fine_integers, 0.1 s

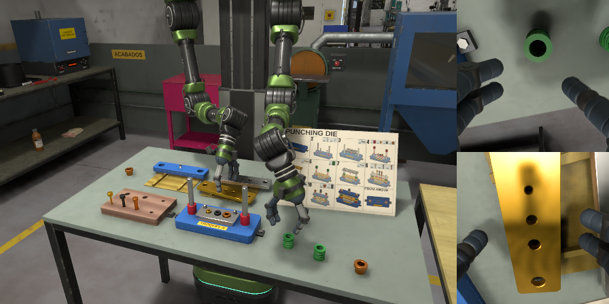R 468 90 939, 0 0 -100, -98 20 0, 81, tips 0 -50 146, 12 49 147, -12 49 147. L 702 346 966, 0 -4 -100, 42 91 -4, 51, tips 0 35 145, 12 -34 146, -12 -34 147. Base. Camera 1504 453 1540, -87 -29 -40, -31 95 -2
46808,9029,93885,19880,-24293,-32,8110,0,-4966,14574,1151,4851,14680,-1152,4856,14653,70169,34584,96577,6661,30616,-639,5141,0,3469,14499,1151,-3374,14637,-1152,-3389,14667,0,0,0

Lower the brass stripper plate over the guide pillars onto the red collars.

46828,8984,93907,19875,-24295,-36,8173,0,-4936,14570,1151,4911,14665,-1152,4893,14651,68762,35683,94891,6171,30855,-483,5198,0,3494,14502,1152,-3403,14639,-1152,-3437,14671,17,-11,0
